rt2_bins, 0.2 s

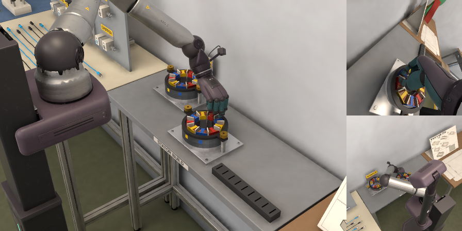R 544 -55 940, 0 0 -100, 0 -100 0, 3, tips 15 34 124, 16 60 126, 6 44 70, -10 40 63, -21 40 57. Base. Camera -268 -969 1806, 46 67 -58, 81 -58 -2

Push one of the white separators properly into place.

0 128 128 129 128 128 128 240 128 128 128 128 128 128 128 128 130 128 128 129 128 127 129 128 128 128
